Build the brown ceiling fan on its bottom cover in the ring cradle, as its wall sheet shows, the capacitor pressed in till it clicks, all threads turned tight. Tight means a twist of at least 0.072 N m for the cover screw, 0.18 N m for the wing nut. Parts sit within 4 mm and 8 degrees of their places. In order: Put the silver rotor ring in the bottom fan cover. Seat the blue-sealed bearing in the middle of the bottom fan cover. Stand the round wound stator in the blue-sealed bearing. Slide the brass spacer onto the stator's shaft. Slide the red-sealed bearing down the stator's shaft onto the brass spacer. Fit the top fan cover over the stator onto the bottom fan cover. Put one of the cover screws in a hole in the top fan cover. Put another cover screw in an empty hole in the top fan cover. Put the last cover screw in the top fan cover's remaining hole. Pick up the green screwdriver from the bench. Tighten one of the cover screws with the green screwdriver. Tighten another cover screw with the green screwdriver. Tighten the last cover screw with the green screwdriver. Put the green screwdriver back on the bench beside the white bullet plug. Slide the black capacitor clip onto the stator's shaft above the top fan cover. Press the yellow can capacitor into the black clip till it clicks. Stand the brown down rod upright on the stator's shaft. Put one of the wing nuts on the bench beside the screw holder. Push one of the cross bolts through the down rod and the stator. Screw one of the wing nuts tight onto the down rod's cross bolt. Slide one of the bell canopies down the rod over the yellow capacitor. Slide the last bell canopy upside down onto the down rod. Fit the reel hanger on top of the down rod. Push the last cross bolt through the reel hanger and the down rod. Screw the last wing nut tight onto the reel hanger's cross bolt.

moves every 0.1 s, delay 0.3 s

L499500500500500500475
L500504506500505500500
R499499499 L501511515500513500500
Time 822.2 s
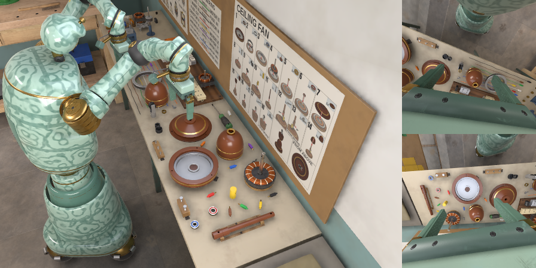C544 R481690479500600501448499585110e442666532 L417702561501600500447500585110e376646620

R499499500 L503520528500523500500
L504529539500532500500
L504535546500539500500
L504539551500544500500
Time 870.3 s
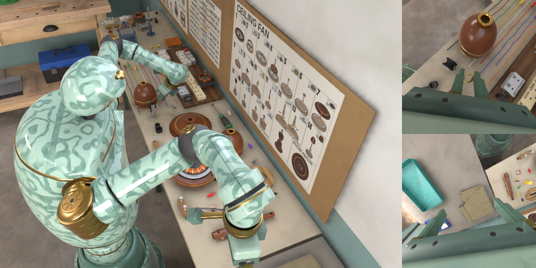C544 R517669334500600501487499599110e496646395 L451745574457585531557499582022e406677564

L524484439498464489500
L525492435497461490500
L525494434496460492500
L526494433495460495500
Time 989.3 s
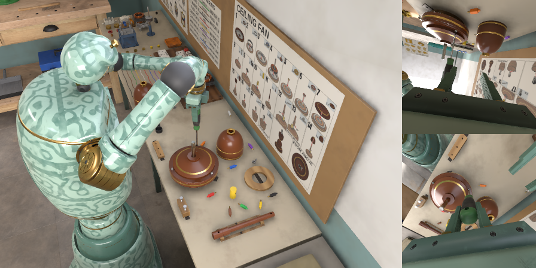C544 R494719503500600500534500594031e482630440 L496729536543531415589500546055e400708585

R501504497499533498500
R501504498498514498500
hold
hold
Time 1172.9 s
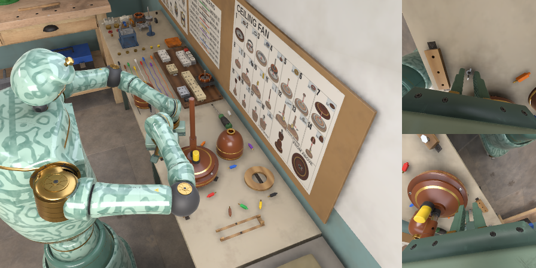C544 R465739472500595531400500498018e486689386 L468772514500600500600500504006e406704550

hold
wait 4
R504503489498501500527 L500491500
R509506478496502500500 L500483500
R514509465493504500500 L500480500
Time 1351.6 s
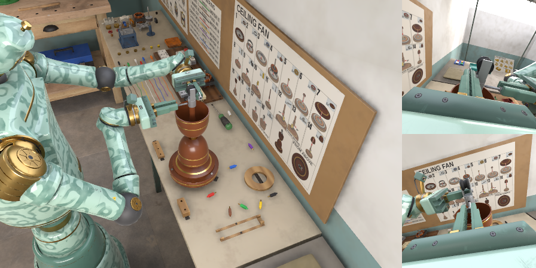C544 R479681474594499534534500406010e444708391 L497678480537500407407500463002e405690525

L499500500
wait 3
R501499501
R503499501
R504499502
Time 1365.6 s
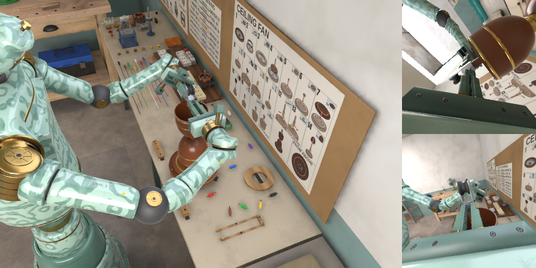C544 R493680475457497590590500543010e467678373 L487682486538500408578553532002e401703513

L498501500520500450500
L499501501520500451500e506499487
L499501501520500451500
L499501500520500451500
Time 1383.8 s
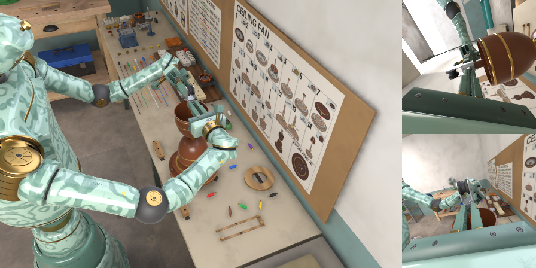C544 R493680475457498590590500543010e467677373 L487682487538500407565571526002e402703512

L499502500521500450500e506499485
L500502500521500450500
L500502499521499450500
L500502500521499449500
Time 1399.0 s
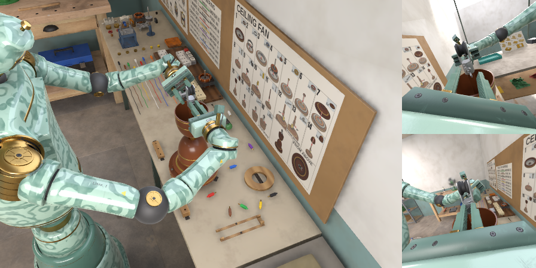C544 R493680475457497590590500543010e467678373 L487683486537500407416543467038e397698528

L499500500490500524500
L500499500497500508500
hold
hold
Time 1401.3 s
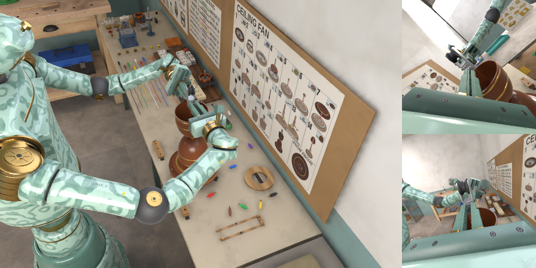C544 R493680475457498590590500543010e467678373 L487683487538500407464592486002e397700524

L499500499522501447500
L499500499522500447500e506502483
L499501499522500447500
L500501499522500447500
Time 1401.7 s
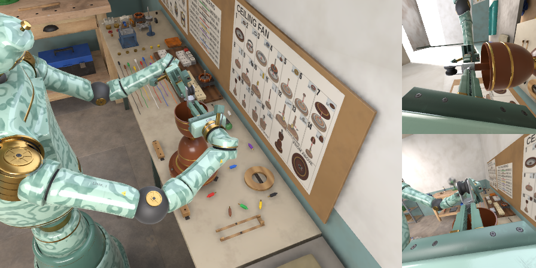C544 R493680475457498590590500543010e467677373 L487682487537500407547586519002e400702516

L500501499522500447500
L500502499522499447500
L499502499521499447500e506501483
L499502499521500447500
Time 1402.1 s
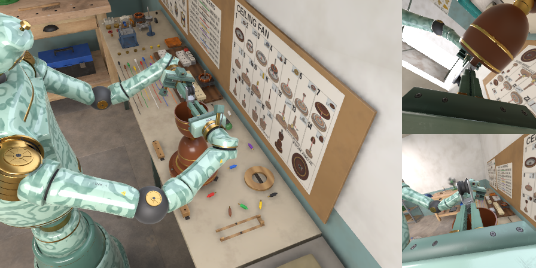C544 R493680475457498590590500543010e467677373 L487682486537500407588531535002e402703511

L500502499522500447500
L500502500522499447500
L500502500522500447500e507497485
L500502500522500447500
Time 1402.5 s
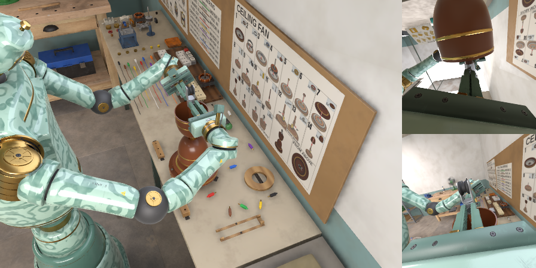C544 R493680475457498590591500543010e467677373 L487682486537500407581451533002e404703505

L501501499522500447500
L500501499522500447500e502498496
L500501500522500446500e499500502
L500501500522500446500
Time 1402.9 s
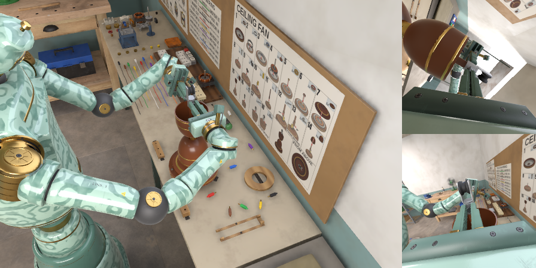C544 R493680475458498591591500542010e467678373 L487683486538500407521403509002e407702500

L500501500521500449500
L500500500518500457500
L500500500514500466500
L500499501512501471500e513485481
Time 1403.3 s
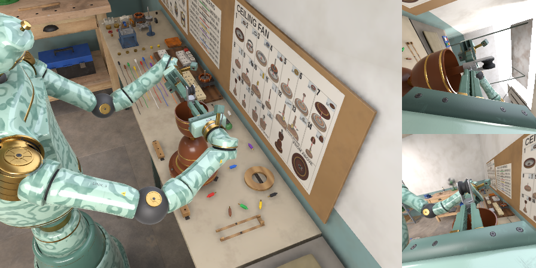C544 R493680475458497591591500542010e467678373 L487683486538500407448417479002e407701498

L500499501510501475500e520475470
L501500498506500486500
hold
hold
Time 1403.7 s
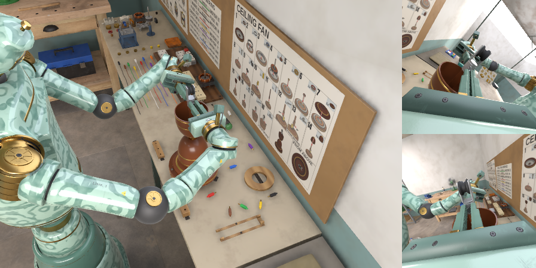C544 R493680475458497590591500542010e467678373 L487683486537500407416458466002e410698494

L499500501500500500500
hold
hold
L500500500500500500536
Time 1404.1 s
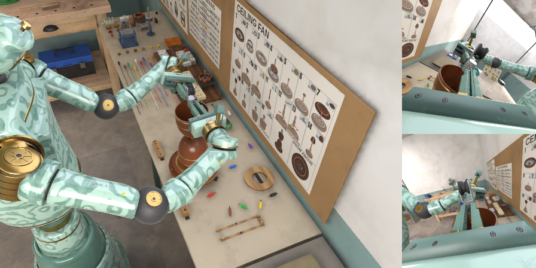C544 R493680475457497590590500543010e467678373 L487683486537500407413465465002e414694488

hold
hold
hold
hold
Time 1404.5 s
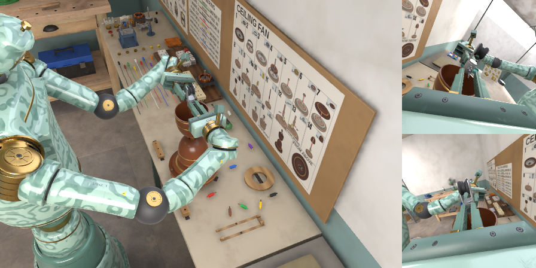C544 R493680475457497590590500543010e467678373 L487683486537500407413466465037e414694488

hold
L499499500497500506500
L499498500490500524500e492510512
L499499500484501541500e484519526
L499500500480500549500e483519529
L499501500479500551500
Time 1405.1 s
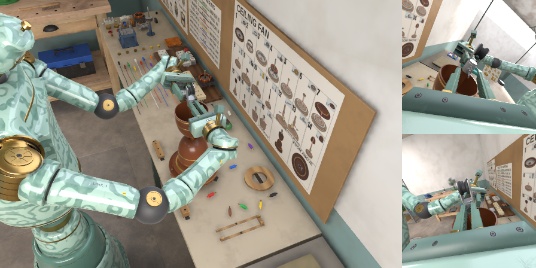C544 R493680475457497590590500543010e467678373 L487683486537500407414462465038e413694488

L499499500479500551500
L499499499479500550500
L499499500480500550500e495505510
L499499500480500550500
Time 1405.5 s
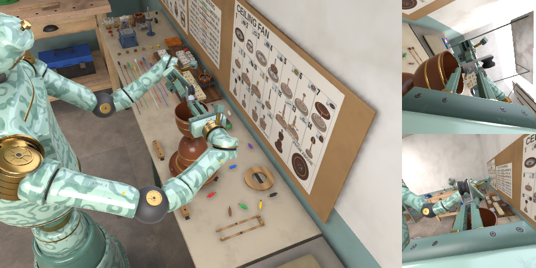C544 R493680475457498590590500543010e467677373 L487683486537500407457412482038e408701498

L500498500480500550500
L500499500479500550500
L500500501479501550500e495500512
L500500501479501550500
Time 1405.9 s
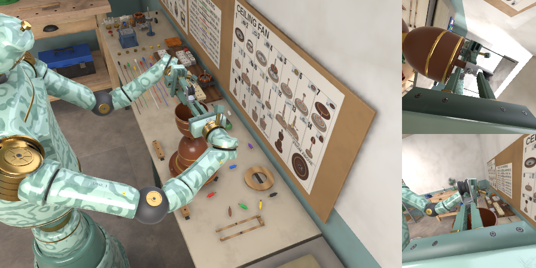C544 R493680475457497590590500543010e467678373 L487683486537500407527404511038e405703503

L500499500480501550500
L500499500480500551500
L500499500480500551500
L500500500482500544500e497499510
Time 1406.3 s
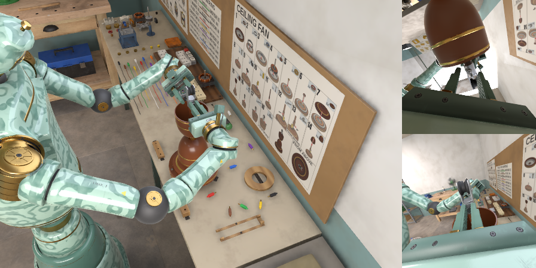C544 R493680475457498590590500543010e467677373 L487683486537500407582453533038e403703508

L500500500490501526500
hold
hold
L499500500
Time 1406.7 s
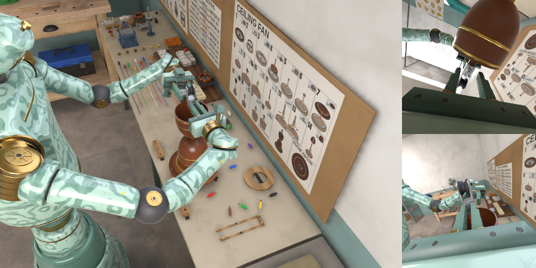C544 R493680475457498590590500543010e467678373 L487683486538500407589526536038e401703514

L499500500500499500462
hold
hold
hold
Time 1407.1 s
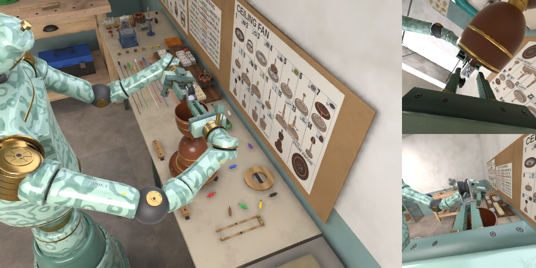C544 R493680475457498590590500543010e467678373 L487683486537500407587535535038e401702515

hold
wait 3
L500499500503500491500
L499499500506500483500
L499499500508500480500
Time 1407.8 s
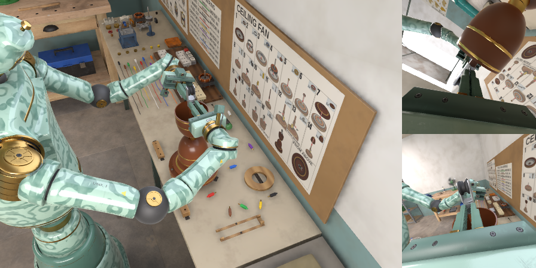C544 R493680475457498590590500543010e467678373 L487683486538500407587535535002e400703515

L499499500508500480500
L499499500507500480500
L499499499507500480500
L499499499507500481500
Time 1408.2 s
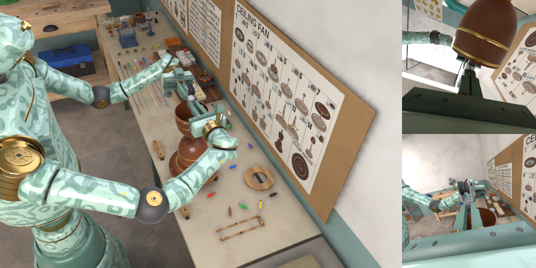C544 R493680475457498590590500543010e467677373 L487683486538501407592512537002e401703513

L499499499507501481500
L499499500507501481500
L499499500507500480500e504500492
L499499500507500480500
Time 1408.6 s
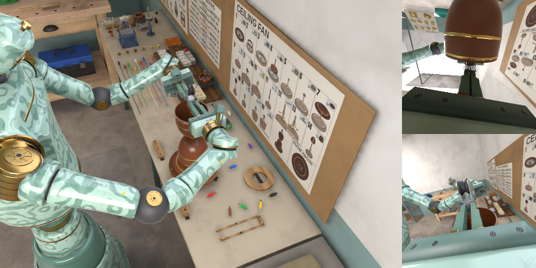C544 R493680475457498590590500543010e467677373 L487683486538501407591482537002e402703511

L499499499507500481500
L499499499507501481500
L499499499507501480500
L499499500507501480500
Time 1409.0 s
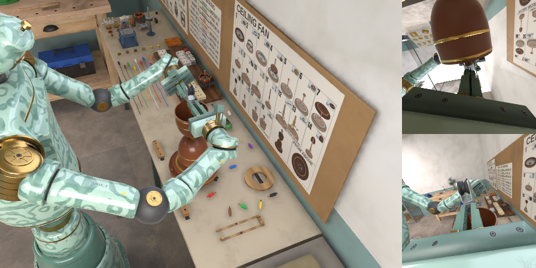C544 R493680475457498590590500543010e467677373 L487683486538501407582453533002e403703509

L499499500507501481500
L498499499507501481500
L498500499507501481500
L499500499507501480500
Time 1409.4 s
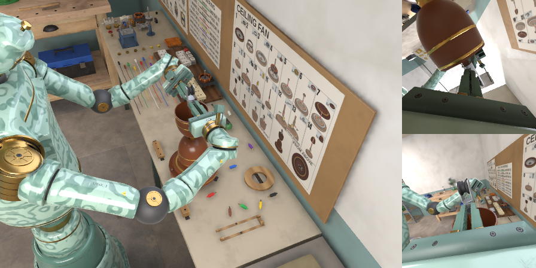C544 R493680475457498590590500543010e467677373 L487683486538501407565429526002e403703507

L499500500507501480500e504498492
L499500500507501481500
L499500499507501482500
L499500499506501486500
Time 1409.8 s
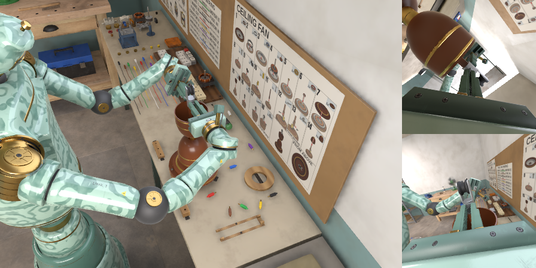C544 R493680475457498590590500543010e467677373 L487683486538500407540410516002e405703504

L498500499504501490500
L499500499503501493500
L499500500503501494500
L499500500503501494500
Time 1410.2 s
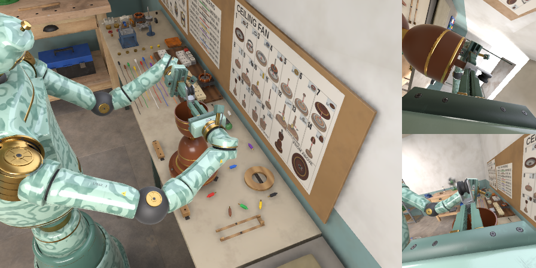C544 R493680475457498590590500543010e467678373 L487683486538500407522403509002e405702503

L498500500503501493500
L498500499503501493500
L499501499503501493500
L499501499502501494500
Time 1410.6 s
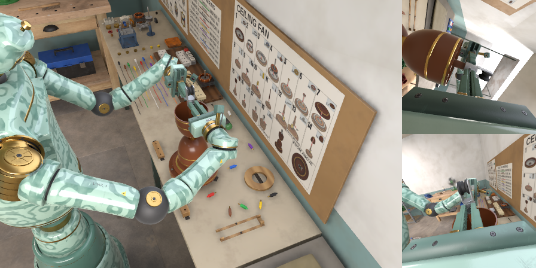C544 R493680475457498590590500543010e467678373 L487683486538500407513401505002e406702502

L499501500502501494500
L499501500503501494500
L499501500503501494500
L499501499503501494500
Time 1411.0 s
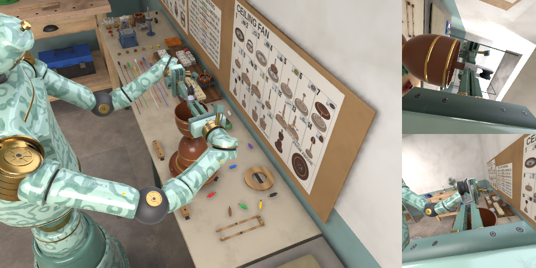C544 R493680475457498590590500543010e467678373 L487683486538499408503400502002e406702501

L499501499503501493500
L499501499504501493500
L499501500504501494500
R500500500500500500500 L500500500500500500500
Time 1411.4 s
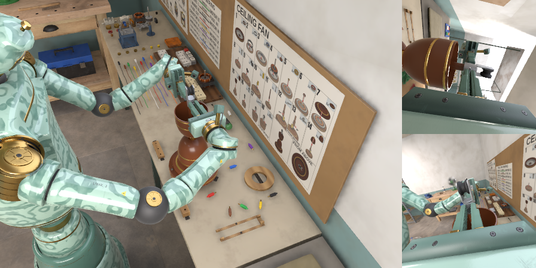C544 R493680475457498590590500543010e467678373 L487683486538499408494400498002e406702501

hold
hold
hold
hold
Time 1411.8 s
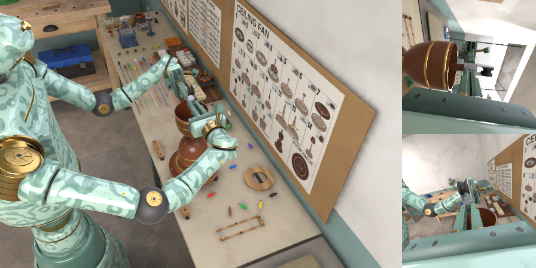C544 R493680475457497590590500543010e467678373 L487682486538499408490401497002e406702500

L499500500502500494500
L499500500505500488500
L500500500507500485500
L500500500507500485500
L500500500504500490500
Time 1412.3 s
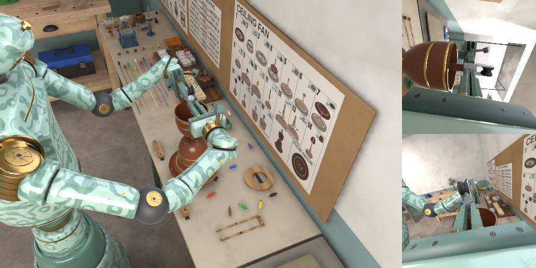C544 R493680475457497590590499543010e467678373 L487682486538499408485401495002e406702500

hold
hold
L499500500503500493500
L499500500506500487500
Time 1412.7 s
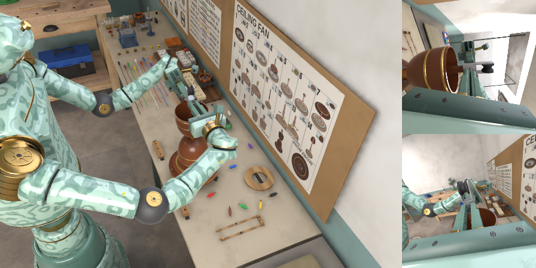C544 R493680475457497590590499543010e467678373 L487682486538499408469406488002e407702499

L500501500507500484500
L500501500507500484500
L500501500507500484500
L500501500507500484500
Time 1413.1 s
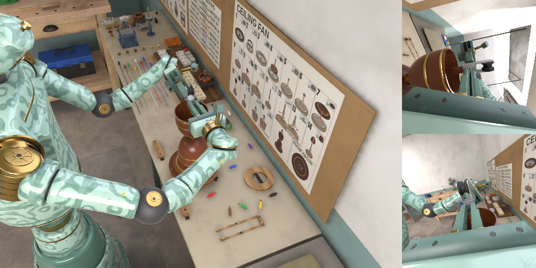C544 R493680475457497590590499543010e467678373 L487682486538499408459410484002e407702499

L500501500505500490500e503498495
L500501500502500496500
hold
hold
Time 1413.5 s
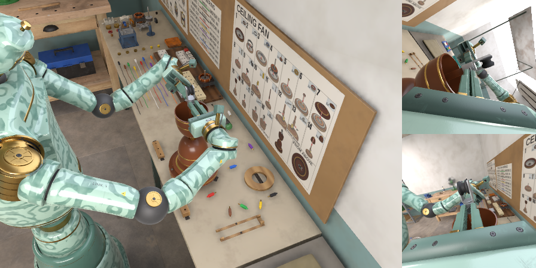C544 R493680475457498590590499543010e467678373 L487682486538499408441423476002e407701498

L500501500504500493500
L500501500506500487500
L500501500507500484500
L500501500507500484500
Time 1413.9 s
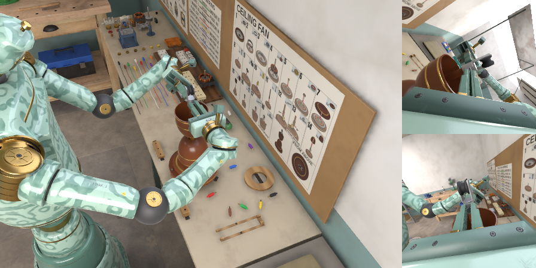C544 R493680475457498590590499543010e467678373 L487682486538499408438426475002e408701497

L500501500507500484500
L500502500507499485500e503496493
L500502500505499490500
hold
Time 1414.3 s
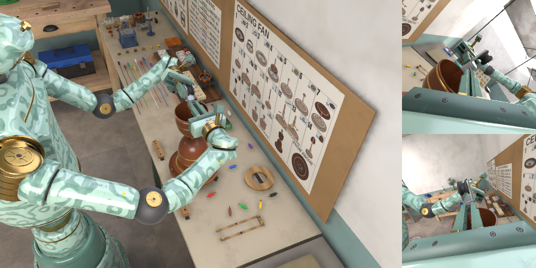C544 R493680475457498590590499543010e467678373 L487682486538499407425441470002e409700496

L500502500501500498500
hold
hold
L500500500500500500500
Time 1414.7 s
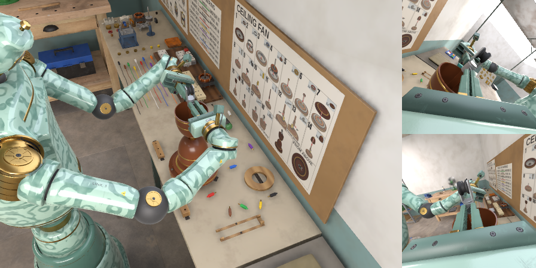C544 R493680475457498590590499543010e467677373 L487682486538499408419452467002e409699494

hold
hold
hold
L500500500500500500500
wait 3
L500500500500500500536
hold
hold
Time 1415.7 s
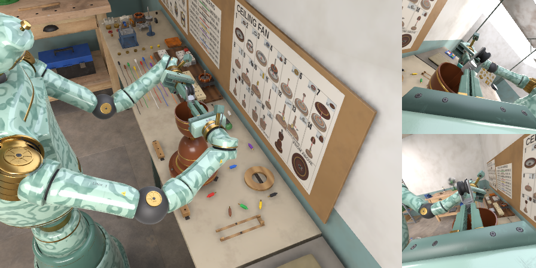C544 R493680475457497590590500543010e467678373 L487682486538499408419451467002e409699494

L499499500
hold
hold
L499500501
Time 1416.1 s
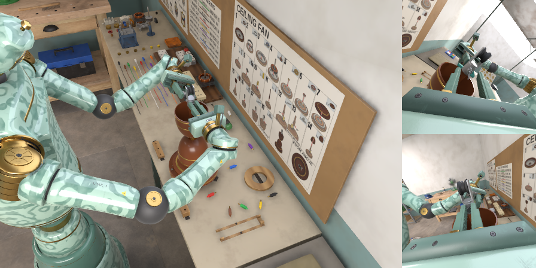C544 R493680475457497590590500543010e467678373 L487683486538499408419451467038e409699494

L496500510501500499500
L492501520
L490501525
L490501523
R498500501499506499500 L492500518
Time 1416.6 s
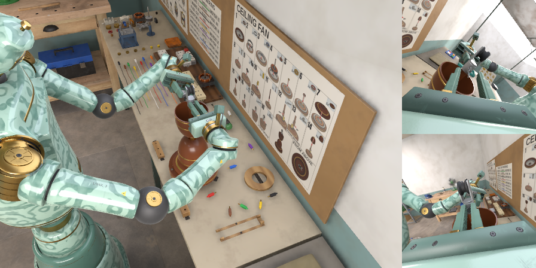C544 R493680475457497590590500543010e467678373 L486683489538499408419452467038e409699495

R497501501498512499500 L494499513
R496501500499517500500 L496499507
R497501499499521500500
R497501499500523500500
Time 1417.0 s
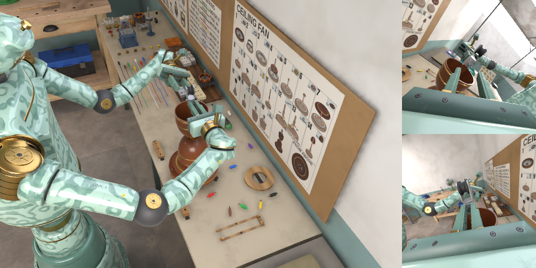C544 R492680475462498593593499538010e466678372 L483683497538499408419452467038e407700503

R497501499500523500500
R496501500500523500500
R496501500499523500500
R496500500499523500500
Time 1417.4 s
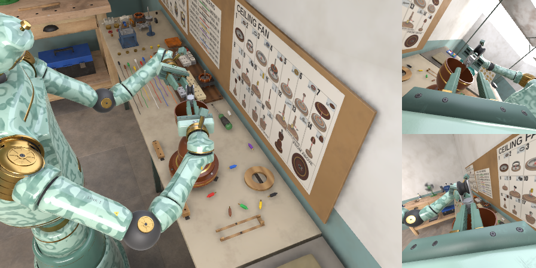C544 R491681475491499600600499509010e463682359 L482683499538499408419452467038e406700505

R496500500500523500500e508479498
R497501500500523500500e507488506
R497501501500523501500
R496501502499523501500
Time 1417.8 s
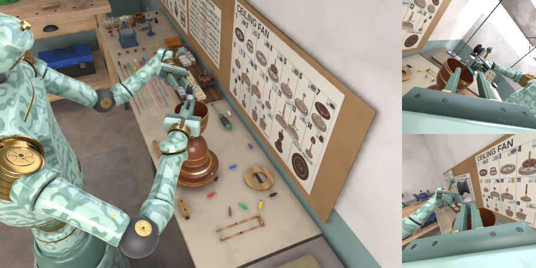C544 R490681475524499597597499476010e462679352 L482683499538499408419452467038e406700505

R496501502499523500500
R497501502500523500500
R497500502500523500500
R497500502500523500500
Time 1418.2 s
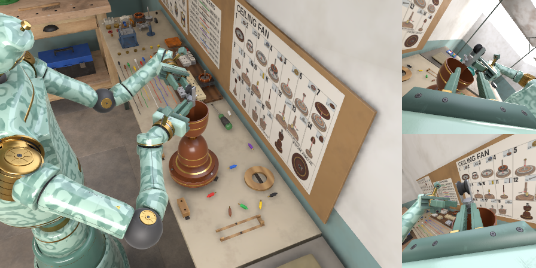C544 R490681476555499584584500445010e464677357 L482683499538499408419452467038e406701505

R497500503500523500500
R498500503500524500500
R498500503500524501500
R498499502500523501500
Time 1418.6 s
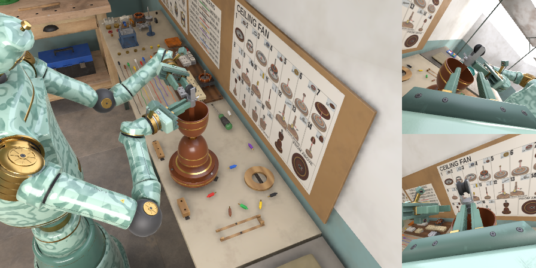C544 R489681476579498562562500421010e462688371 L482683499538499408419452467038e406701505

R498499502500522500500
R498499502500520500500
R498499502500516500500
R499499501500512500500
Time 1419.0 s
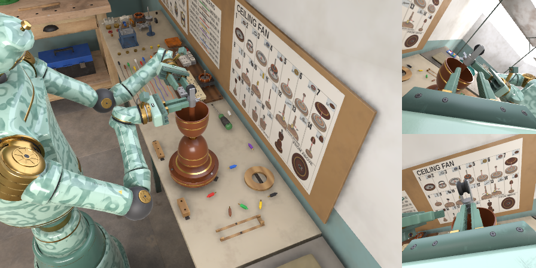C544 R488681477596499529529500404010e450701394 L482683499538499408419452467038e406701505

R499499501500509500500
hold
hold
R499499499500495500500e509496489
